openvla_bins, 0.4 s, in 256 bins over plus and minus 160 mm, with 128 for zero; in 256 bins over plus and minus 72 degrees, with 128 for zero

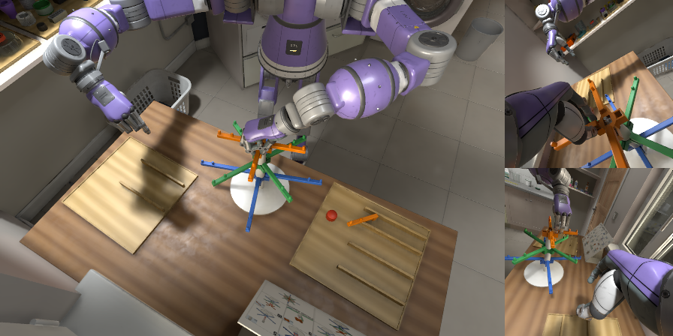R -297 -117 774, 26 43 86, 63 60 -49, 29, tips 15 16 125, 15 77 125, 6 43 74, -10 40 66. L 14 -49 766, -5 56 83, 98 17 -5, 7, tips 15 -34 124, 24 -55 125, 7 -57 125, -10 -43 56. Base. Camera 918, -1 -51 -86

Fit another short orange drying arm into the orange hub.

128 128 128 128 128 128 76 128 128 128 128 128 128 128 128 128 128 128 128 128 127 127 127 128 128 0 128 128 128 128 128 128 128 128 128 128 128 128 128 128 128
